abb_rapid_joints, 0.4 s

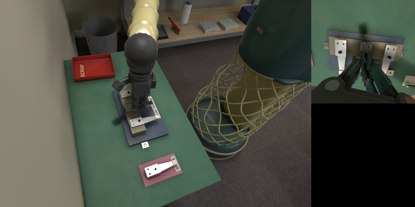R joints 86 10 94 81 86 92 78, 779 167 72, 0 1 -100, -13 -99 -1, 7. Torso joints 647. Camera 891 523 605, -26 -52 -81, -95 30 11
MoveAbsJ [86.5,10.0,93.6,80.9,86.4,92.0,78.0], vmax, fine, tool0;
g_MoveTo 7.2;
Set_torso [647.0];

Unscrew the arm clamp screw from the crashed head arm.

MoveAbsJ [87.3,10.9,92.7,81.1,87.2,91.5,30.3], vmax, fine, tool0;
g_MoveTo 4.7;
Set_torso [645.9];
